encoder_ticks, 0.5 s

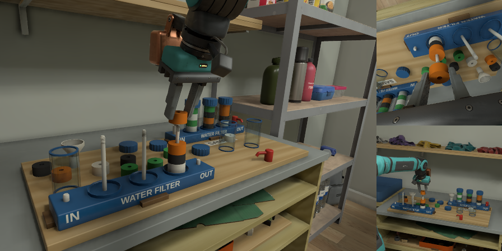R joints 19 -21 119 6 61 -16, 502 -134 172, 37 -3 -93, 9 100 0, 35. Camera 144 185 267, 70 -67 -25, -68 -73 5
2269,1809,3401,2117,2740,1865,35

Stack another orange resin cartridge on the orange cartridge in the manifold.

2269,1813,3450,2121,2689,1858,29
